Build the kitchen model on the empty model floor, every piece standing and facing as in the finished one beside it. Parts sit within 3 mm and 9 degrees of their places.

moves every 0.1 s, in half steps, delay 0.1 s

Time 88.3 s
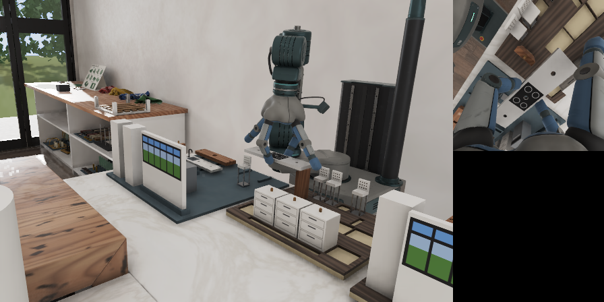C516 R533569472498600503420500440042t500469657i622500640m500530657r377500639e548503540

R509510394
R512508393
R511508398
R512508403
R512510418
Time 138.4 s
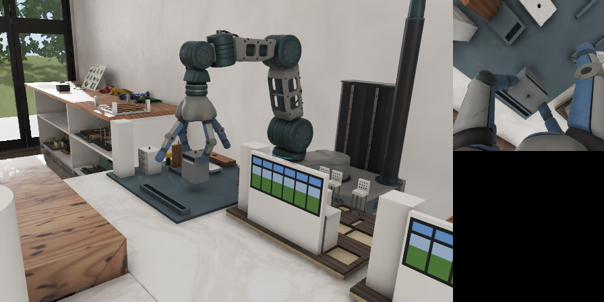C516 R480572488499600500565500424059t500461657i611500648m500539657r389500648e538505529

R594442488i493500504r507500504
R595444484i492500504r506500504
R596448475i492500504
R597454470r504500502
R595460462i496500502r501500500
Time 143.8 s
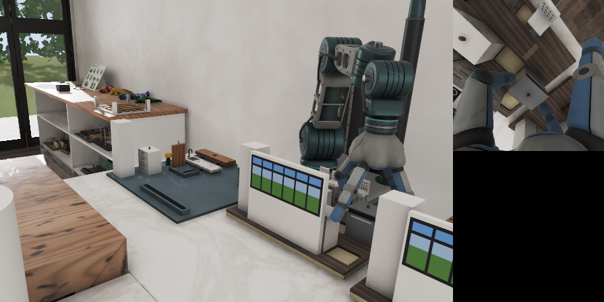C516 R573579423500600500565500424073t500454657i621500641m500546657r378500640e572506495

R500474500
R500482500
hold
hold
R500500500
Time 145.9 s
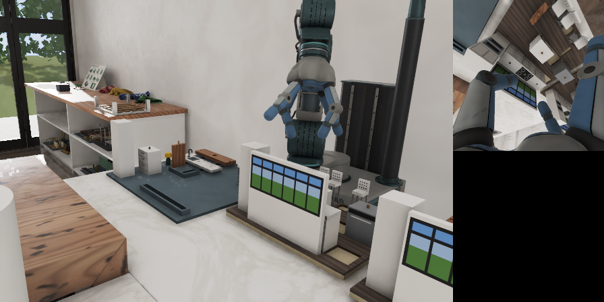C516 R540546444493595470565482426061t500460658i624500638m500540658r376500638e564503530

R403502561499502509500
R406500561496502509500
R403498561492504511500
R403494561492504511500e494502540
R407494559494502513500e489500534
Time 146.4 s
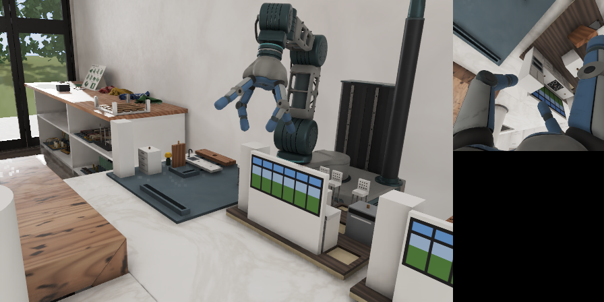C516 R514546461484593466565484426061t500460658i624500638m500540658r376500638e561504541

R405492558494502513500e489498529
R404492557492502514500e488498524
R404490557494500515500
R404492560495500514500
R404496560496500512500
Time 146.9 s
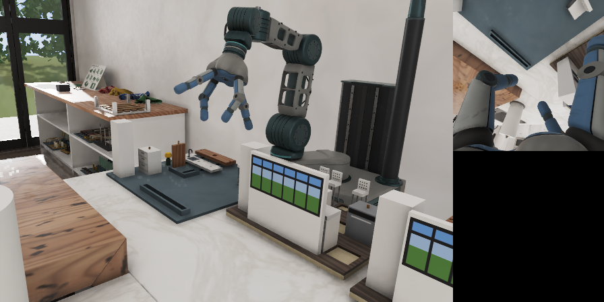C516 R489544476473588461567488426061t500460658i624500638m500540658r376500638e557503548

R404498560495498511500
R405500558496498509500
R404502560496500509500
R404506557494502508500
R405508558492506504500
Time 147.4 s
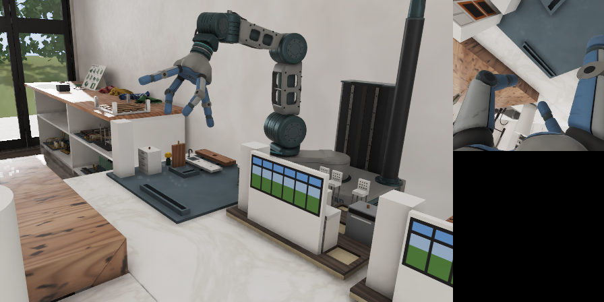C516 R463544491466584457568491428061t500460658i624500638m500540658r376500638e546503551

R404512560490508503500
R404514560490508503500
R405516558490506503500
R408518558491504506500
R412520555493504507500
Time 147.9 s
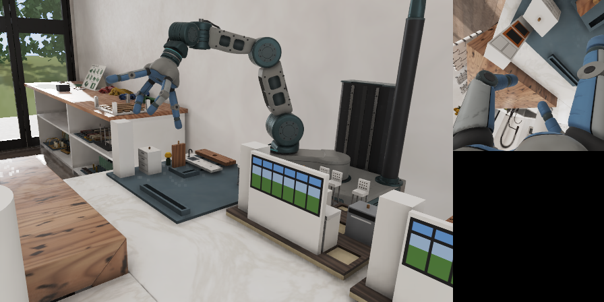C516 R438547507462580453565487425061t500460658i624500638m500540658r376500638e528506556

R425518547494504505500
R440518536495502504500
R459518527498502503500
R476516517498502503500
R489508505
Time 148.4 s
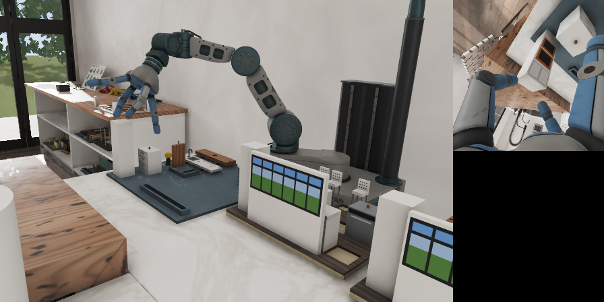C516 R421552517458576451564486424061t500460658i624500638m500540658r376500638e514514562

hold
hold
hold
hold
R500500500
R500504500
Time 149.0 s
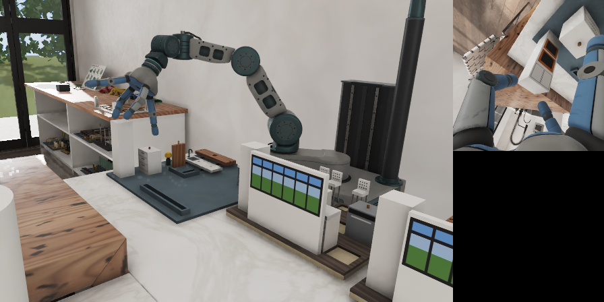C516 R420553517457575450563486424061t500460658i624500638m500540658r376500638e513514562

R503512500501498498500
R502520497
R501526498
R501526498
R502520501
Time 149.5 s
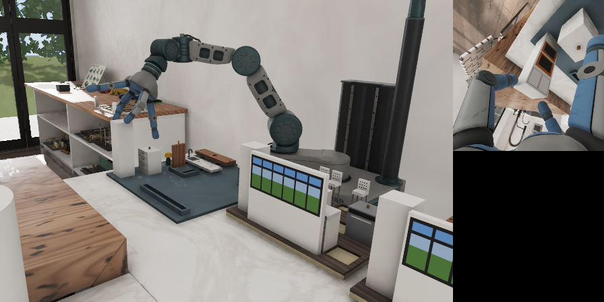C516 R421557517458576450564486424061t500460658i624500638m500540658r376500638e514513562

R500512500
hold
hold
hold
Rt500506500m500495500
hold
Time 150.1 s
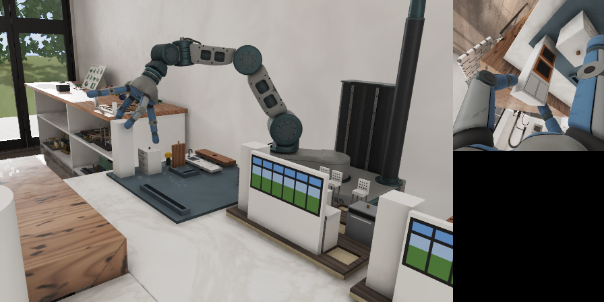C516 R421560517458576450564486424061t500460658i624500638m500540658r376500638e515513562

Rt500506500m500495500
Rt500501500m500495500
Rm500495500
Rt500511496i497500502m500485495r502500501
Rt500522490i493500506m500471486r505500504
Rt500530485m500461477r507500506
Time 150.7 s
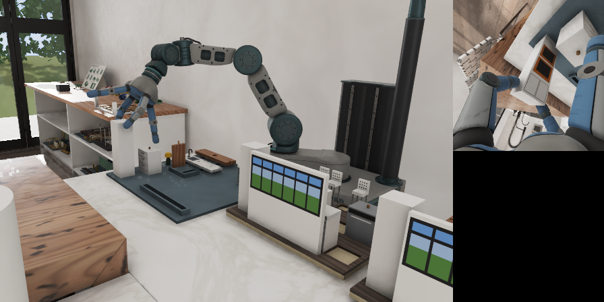C516 R421560517458576450564486424050t500465658i624500638m500534658r376500638e515513562

R504490498t500528486i493500505r507500505
R509474494t500527487i493500505m500460477r507500505
R522458479i493500505r507500505
R543450460i493500505r507500505
R565450438i493500505r507500505
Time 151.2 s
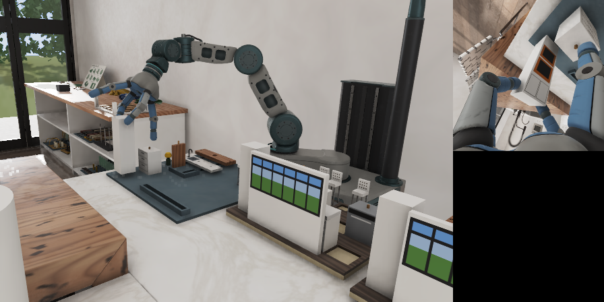C516 R422557516458576451564486424046t500468656i614500646m500533657r385500645e516512561

R577458429i493500504m500460476r507500504
R579464426i493500504r507500504
R579468426i492500504r508500504
R582470426
R582470426i494500503r505500503e559488483
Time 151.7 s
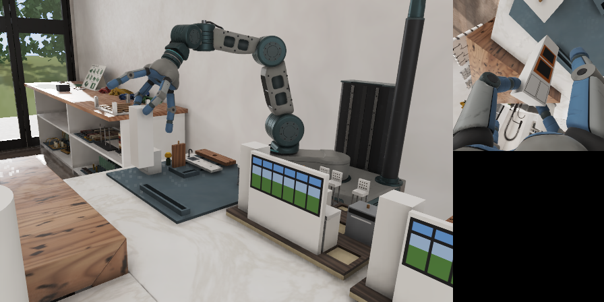C516 R442545497458576450564486424046t500468656i603500653m500533657r396500652e533505553

R581468423
R580468424r503500502
R580470424
R580470424
R580470424
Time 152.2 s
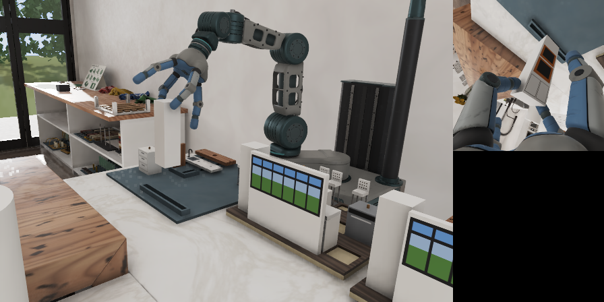C516 R463537477458576450564486424046t500468656i598500655m500533657r402500656e548503548

R581472423
R581478420
R578484420
R578490418
R578496418
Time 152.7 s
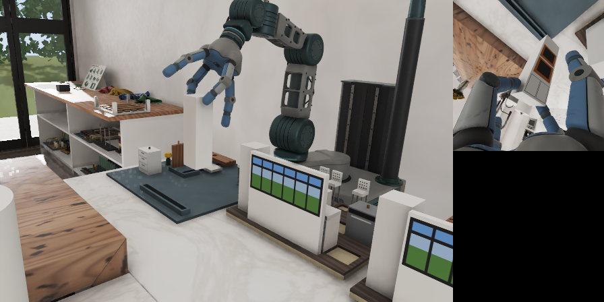C516 R482531459458576450564486424046t500468656i598500656m500533657r402500656e558503540

R577502415500500500500
R574506415
R574510415
R576510414
R576510414
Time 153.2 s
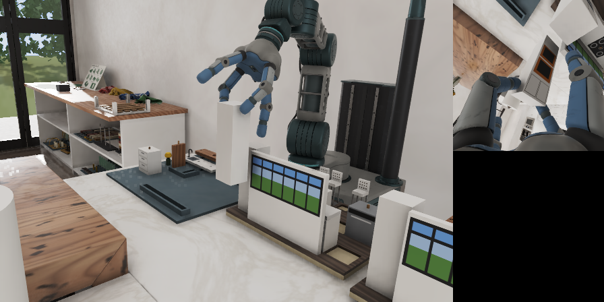C516 R504532434458576450564486424046t500468656i598500656m500533657r402500656e566503526

R574510415
R572510416
R573510414
R576510414
R576512417
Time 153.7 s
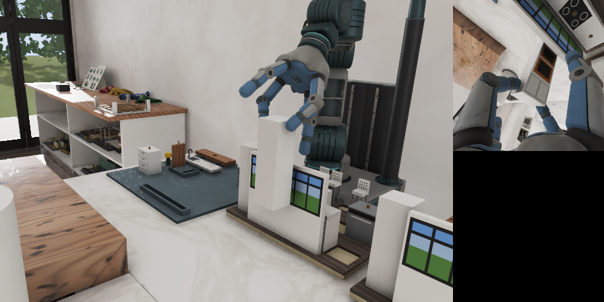C516 R524535411458576451564486424046t500468656i598500656m500533657r402500656e573503507

R576516419t500526488m500459475
R579522426
R579532448
R574544479
R563546518e509490533
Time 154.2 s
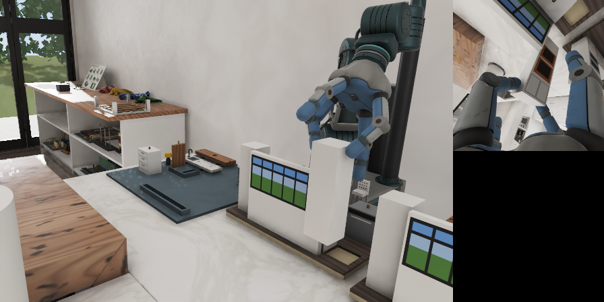C516 R543540392458576451564486424046t500468656i598500656m500532657r402500656e584507488

R553540550
R538532568
R523526568
R510526551501500498500
R502528528
